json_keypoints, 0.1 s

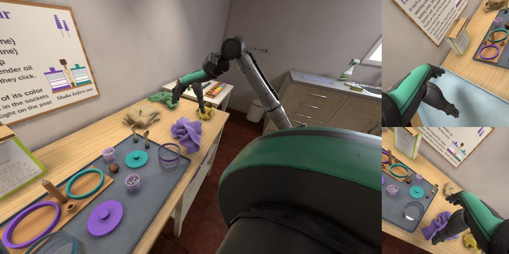R 398 -392 281, 0 1 -100, 97 25 0, 96, tips 15 -12 123, 21 106 124, 4 106 125, -13 107 122, -28 104 102. L 400 387 280, -1 -1 -100, -97 26 1, 96, tips 15 12 123, 21 -106 124, 4 -106 125, -13 -107 122, -28 -104 102. Base. Head -48 32. Camera 118 -67 508, 50 -63 -60, -74 -67 10
{"right": {"points": [398.4, -392.5, 401.5, 342.0, -406.5, 281.5, 454.2, -377.0, 281.4], "thumb": [15.1, -12.1, 123.1], "index": [21.1, 105.7, 124.2], "middle": [4.0, 106.3, 125.3], "ring": [-12.5, 106.7, 121.6], "little": [-28.1, 104.4, 102.2]}, "left": {"points": [400.6, 387.6, 399.6, 343.7, 402.1, 279.9, 455.7, 371.7, 279.2], "thumb": [15.0, 12.0, 123.1], "index": [21.1, -105.7, 124.2], "middle": [4.0, -106.2, 125.3], "ring": [-12.5, -106.9, 121.5], "little": [-28.1, -104.4, 102.2]}, "base": [0.0, 0.0, 0.000], "head": [-0.836, 0.559]}

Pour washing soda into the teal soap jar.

{"right": {"points": [396.6, -392.0, 402.2, 340.4, -406.1, 282.1, 452.6, -376.6, 282.2], "thumb": [14.9, -12.0, 123.1]}, "left": {"points": [398.5, 388.3, 400.1, 341.9, 402.7, 280.3, 453.9, 372.3, 279.9]}, "base": [7.5, 0.1, -0.020]}
